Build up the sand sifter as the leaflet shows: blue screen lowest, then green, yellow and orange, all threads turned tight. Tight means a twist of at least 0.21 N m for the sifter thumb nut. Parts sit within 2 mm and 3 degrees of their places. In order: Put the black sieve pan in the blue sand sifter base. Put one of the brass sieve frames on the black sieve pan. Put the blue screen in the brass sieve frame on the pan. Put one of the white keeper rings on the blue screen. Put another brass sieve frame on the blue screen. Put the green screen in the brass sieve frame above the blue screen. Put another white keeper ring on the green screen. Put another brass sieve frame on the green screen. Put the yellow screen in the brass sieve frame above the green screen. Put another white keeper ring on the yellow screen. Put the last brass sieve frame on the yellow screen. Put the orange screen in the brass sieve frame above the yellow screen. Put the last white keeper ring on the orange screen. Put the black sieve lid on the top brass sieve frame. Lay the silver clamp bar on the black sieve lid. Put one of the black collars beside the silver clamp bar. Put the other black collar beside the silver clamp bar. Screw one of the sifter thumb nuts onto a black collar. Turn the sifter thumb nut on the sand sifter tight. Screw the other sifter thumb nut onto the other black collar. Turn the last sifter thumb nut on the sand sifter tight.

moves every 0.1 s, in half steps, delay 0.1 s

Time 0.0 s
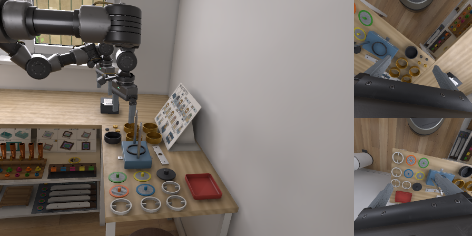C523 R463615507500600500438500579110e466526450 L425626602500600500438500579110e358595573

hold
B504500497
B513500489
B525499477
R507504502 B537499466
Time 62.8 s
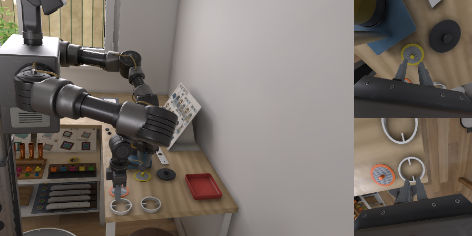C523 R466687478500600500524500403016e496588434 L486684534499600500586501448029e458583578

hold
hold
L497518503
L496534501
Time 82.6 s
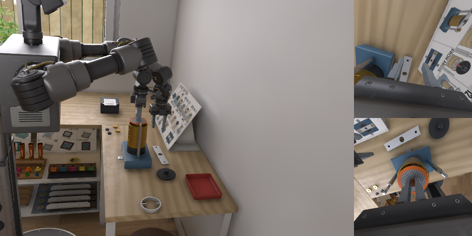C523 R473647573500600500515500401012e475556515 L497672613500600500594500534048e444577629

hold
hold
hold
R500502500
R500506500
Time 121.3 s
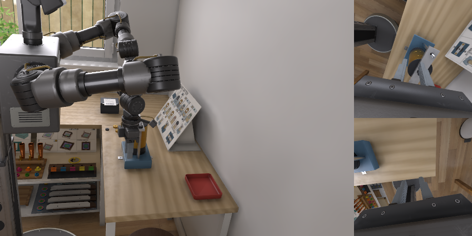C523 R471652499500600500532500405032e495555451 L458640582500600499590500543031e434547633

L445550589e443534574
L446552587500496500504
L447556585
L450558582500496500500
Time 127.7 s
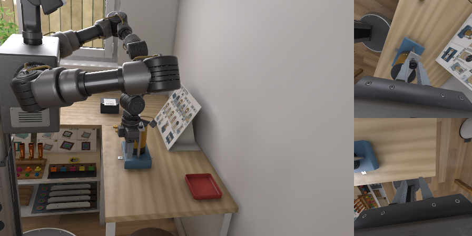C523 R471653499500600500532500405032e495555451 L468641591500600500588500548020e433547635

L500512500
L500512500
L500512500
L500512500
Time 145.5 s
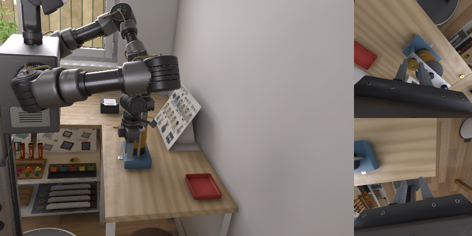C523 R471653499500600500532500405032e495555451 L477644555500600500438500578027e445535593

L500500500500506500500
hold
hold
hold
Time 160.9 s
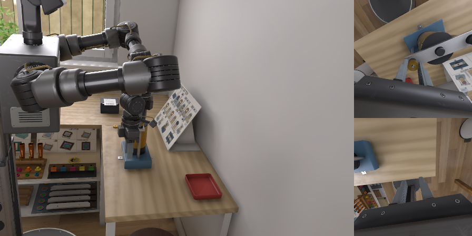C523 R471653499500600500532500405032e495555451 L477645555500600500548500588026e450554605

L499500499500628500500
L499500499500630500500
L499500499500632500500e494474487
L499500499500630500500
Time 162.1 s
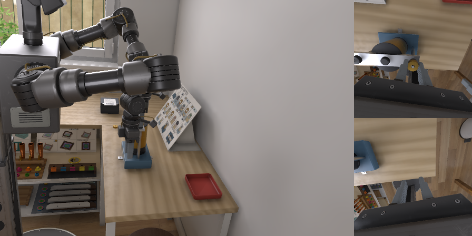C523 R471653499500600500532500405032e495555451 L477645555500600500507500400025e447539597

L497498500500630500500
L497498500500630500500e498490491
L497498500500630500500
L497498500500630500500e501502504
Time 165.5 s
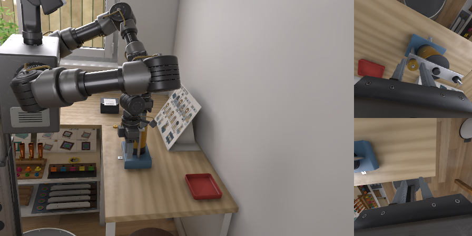C523 R471653499500600500532500405032e495555451 L477645555500600500459500591036e445534592

L499482499
L497464503
L485446519500490500500
L468440542500478500500
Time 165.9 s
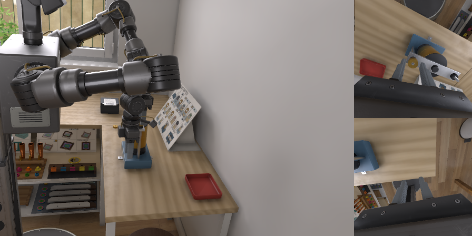C523 R471653499500600500532500405032e495555451 L477642555500600500460500592036e444532592

L450456568500464500500
L439480588500454500500
L438504600500442500500e462506608
L440520601500436500500e467532620
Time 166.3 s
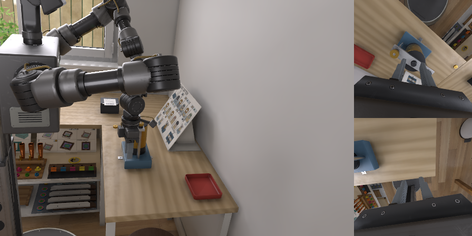C523 R471652499500600500532500405032e495555451 L468633567500600500440500580036e435525605

L444532600500428500500e470548620
L446538599500424503500e466558615
L449544596500420503500e462564608
L452548593501418501500e457570602
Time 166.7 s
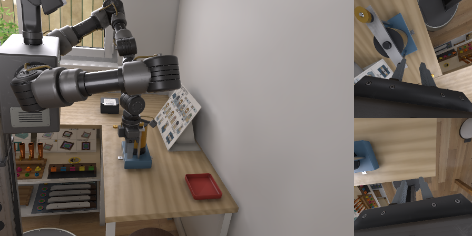C523 R471653499500600500532500405032e495555451 L455639589500600500407500537036e428533629

L456550592501416499500e452572593
L459554590500416500504e445576589
L462558590500416500500e440578583
L463560588501416501500e437582574
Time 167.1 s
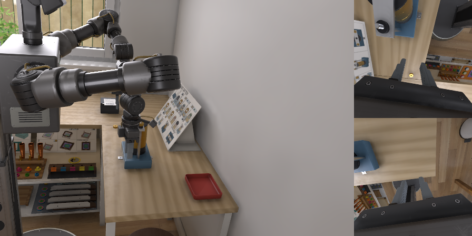C523 R471652499500600500532500405032e495555451 L447650607500600499402500479040e418547649

L465562590501418501500
L467566590500418500500
L467570590501422499500e426572549
L469572589501428499500e429572541
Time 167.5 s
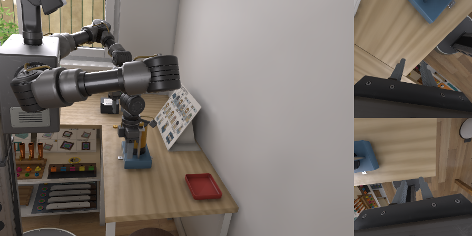C523 R471653499500600500532500405032e495555451 L440663626500600499429499429040e405562663

L473574588501436499500e436562533
L476574585500444500500e442560525
Re501500499 L478574578501454501500e449558518
L483564568501464499500
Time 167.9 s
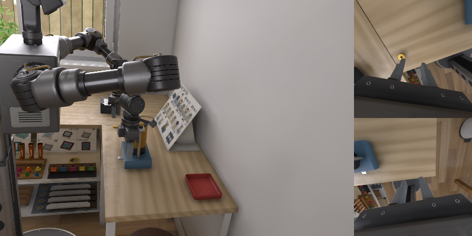C523 R471652499500600500532500405032e495555451 L434678643499600499466499406040e391576670

L490546549501478499500
L494530529501488499500
L498514513
hold
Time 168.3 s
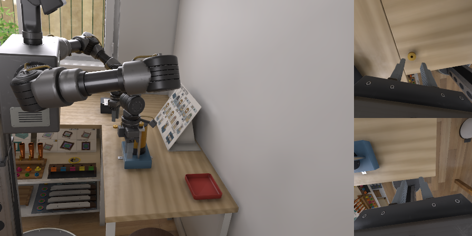C523 R471652499500600500532500405032e495555451 L432687652500600500480500402040e386583671

hold
hold
L501518501
L503536503
L503550503500498500500
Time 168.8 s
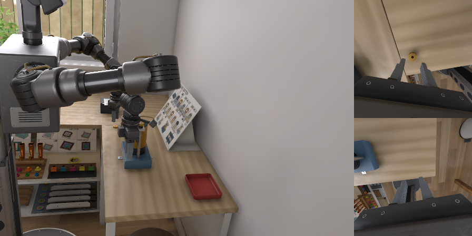C523 R471652499500600500532500405032e495555451 L432688652500600500480500402040e386583671

L503550500
L500540500
L500524500500500500476
L500512500
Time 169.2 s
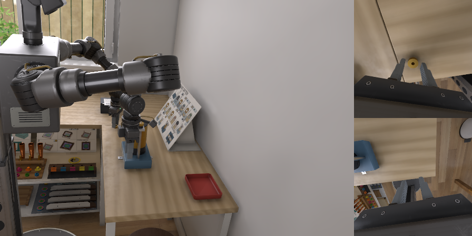C523 R471653499500600500532500405032e495555451 L432697653500600500481500402040e389589670

hold
L500502500
hold
hold
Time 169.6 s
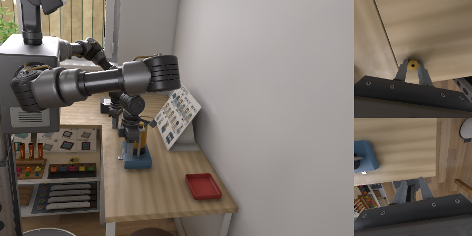C523 R471652499500600500532500405032e495555451 L432699653500600500481500402026e389590670

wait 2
L501484499500498500500
L502464496500492500500
L507434486500476500500
L513414475500458500500e500456503
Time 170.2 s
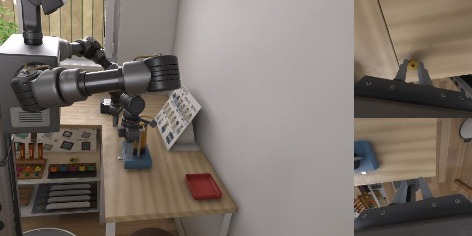C523 R471653499500600500532500405032e495555451 L433694652500600500485500401026e389588670

L521402466500440500500
L524402460500428500500
L524410458499424501500
L524418458499422501500
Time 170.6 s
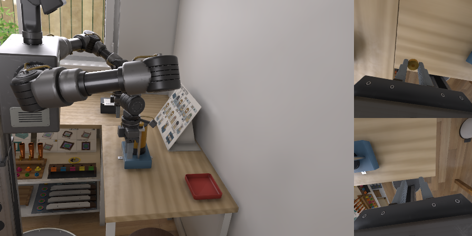C523 R471653499500600500532500405032e495555451 L436678646501600500520500402026e389580671

L524426458499420501500e533456487
L524432458500420500500e539446481
L525436456500418500500e541442477
L524440455499418501500e538440474
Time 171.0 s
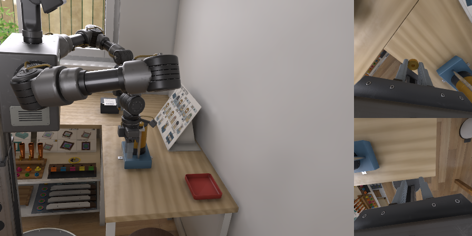C523 R471652499500600500532500405032e496555451 L441662638501600500568499427026e394571669

L526440453499420501500
L527442452499420501500e539448471
L529446448500420500500e542448469
L530450447500420500500e543450464
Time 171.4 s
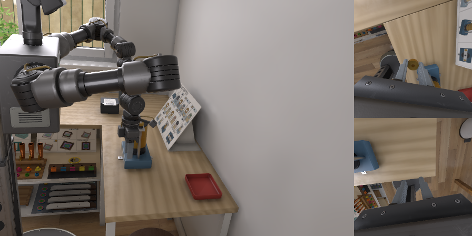C523 R471652499500600500532500405032e495555451 L447649628500600500598500481026e401560664

L532452442500418500500e545460463
L536454439499418501500e547456456
L540458430499420501500e552450447
L543464425500420500500e558458441
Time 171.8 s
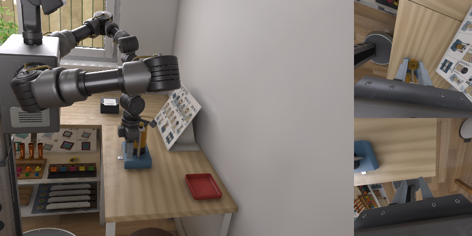C523 R471653499500600500532500405032e495555451 L454640616500600500593500536026e410550656

L548472415500422500500e565474437
L551482410500428500500e568486435
L548500415499444499500
L543514428499460499500
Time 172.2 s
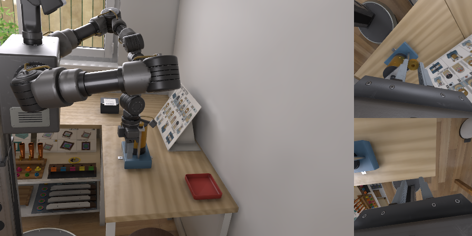C523 R471653499500600500532500405032e495555451 L464635599500600501563500578026e423544643

L527522452499478499500
L513522478500490500500
L503514495
hold
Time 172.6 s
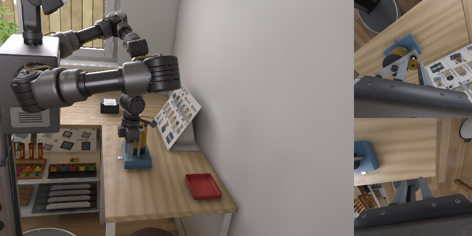C523 R471653499500600500532500405032e495555451 L469639591500600501551500586026e432547635

hold
hold
hold
hold
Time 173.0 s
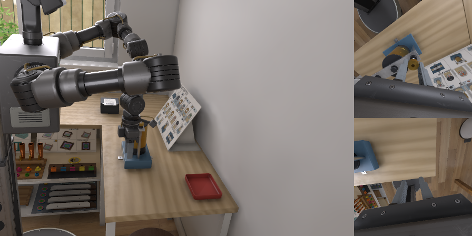C523 R471652499500600500532500405032e495555451 L468639591500600500551500586026e433548635

L500500503
L500504503
L499510501
L500512500
L500512500
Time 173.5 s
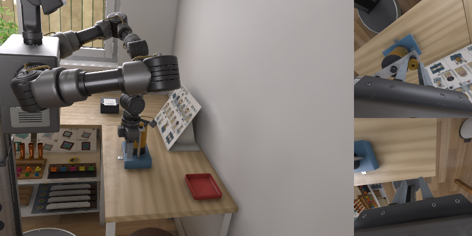C523 R471652499500600500532500405032e495555451 L468640591500600500551500586026e433548635

L500512500
L497512500
L499508501
L500504500
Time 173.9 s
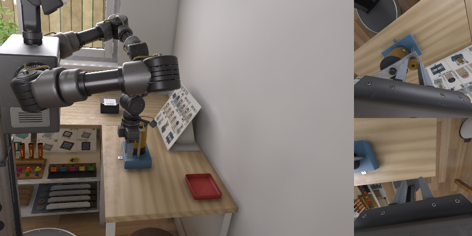C523 R471653499500600500532500405032e495555451 L468643591500600500551500586026e434550635

hold
hold
L500502500500550500500
L500502500500600500500e497486497
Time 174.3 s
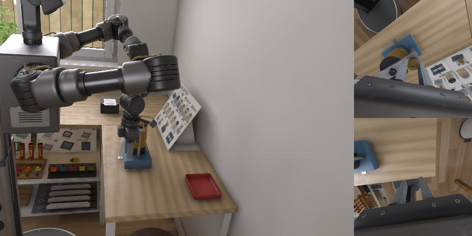C523 R471652499500600500532500405032e495555451 L468643591500600500553500585026e434550635

L500502500500626500500
L499500501500630500500
L500500500500630500500e498484494
L501500501500630500500
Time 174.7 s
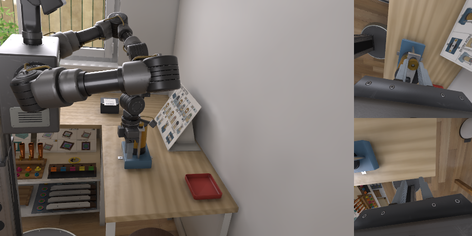C523 R471653499500600500532500405032e495555451 L468643591500600500599500515025e433548634

L501500501500628500500e499482490
L501500501500628500500
L501500501500630500500
L501500501500630500500e499482487
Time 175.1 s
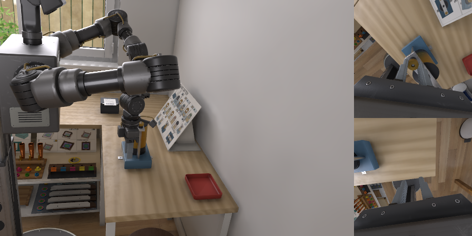C523 R471652499500600500532500405032e495555451 L468643591500600500574500432025e433545633

L501502501500630500500
L501502501500630500500
L503502500500628500500e499482487
L503502500500628500500e500492494
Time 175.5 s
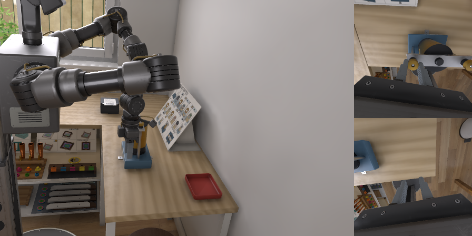C523 R471652499500600500532500405032e495555451 L468643591499600500493500400025e433542631

L503502500500630500500
L501502499500630500500
L501502499499630499500e500496497
L501502499500630500500e501510507
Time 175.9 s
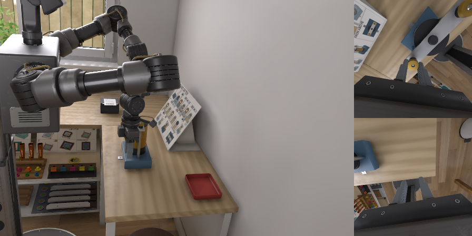C523 R471652499500600500532500405032e495555451 L468643591499600500418500443025e433540629

L501502499500630500500
L501502499500630500500
L501502499500630500500
L501502499500622500510
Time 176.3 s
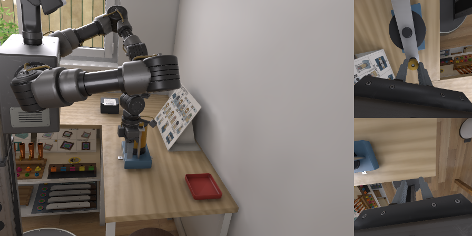C523 R471652499500600500532500405032e495555451 L468643591500600501404500529025e433540629

L500502500500580500508
L500502500500534500500
hold
L499498499500492500500
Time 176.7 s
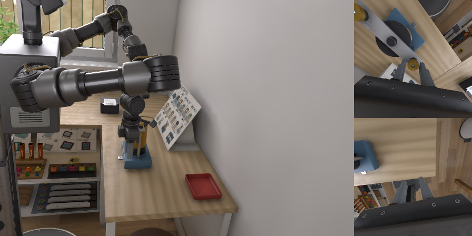C523 R471653499500600500532500405032e495555451 L469644591500600501428500570033e433539628

L499498499500450500500e500502503
L500500500500404500500
L500500500500376500500
L500500500500370500500e501514510
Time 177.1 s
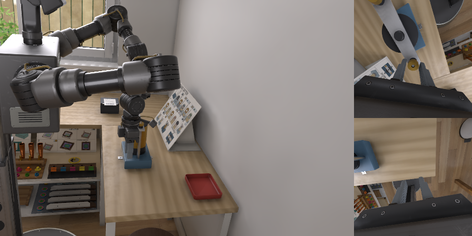C523 R471652499500600500532500405032e495555451 L468644591500600501406500533033e433540629

L499500501500370500500
L500500500499370499500
L500500500500370500500e499514511
L500500500500372500500
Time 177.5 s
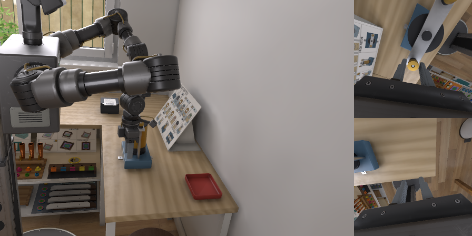C523 R471653499500600500532500405032e495555451 L468644591500600500415500447033e433543632

L500500500500370500500
L499500499500368500500
L500500500500370500500e501512507
L500500500500370500500
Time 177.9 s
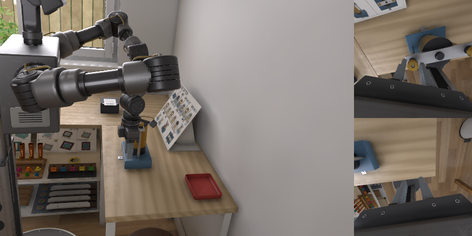C523 R471652499500600500532500405032e495555451 L468644591500600500489500401033e433547634

L500500500500370500500
L499500499500370500500
L500500500500370500500e501512504
L499500501500370500500
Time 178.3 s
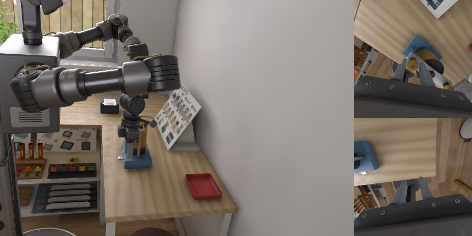C523 R471653499500600500532500405032e495555451 L468644591500600499563500422033e433550635

L500498500500370500500
L499500499500370500500e503512503
L500500500500370500500e500492494
L500500500500370500500e500488494
